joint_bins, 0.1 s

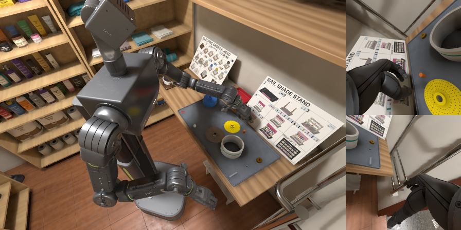R joints -17 18 -9 131 3 -75 19, 381 -199 137, 0 0 -100, 100 0 0, 81, tips 13 -10 103, 18 89 104, 3 90 105, -11 90 102, -24 88 86. L joints 13 36 -21 93 26 -56 -4, 539 298 107, 8 23 -97, -93 37 1, 23, tips 13 -21 104, 20 -57 105, 5 -57 105, -8 -33 55, -18 -33 50. Torso joints 931. Base. Camera 399 -407 925, -26 60 -75, 96 27 -11

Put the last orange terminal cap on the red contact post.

128 128 128 128 128 128 128 255 128 128 128 128 128 128 128 128 128 128 128 128 128 128 128 130 125 125 120 128 133 125 73 128 128 128 128 128 128 128 128 128 128 128 128 128 128 128 128 128 128 128
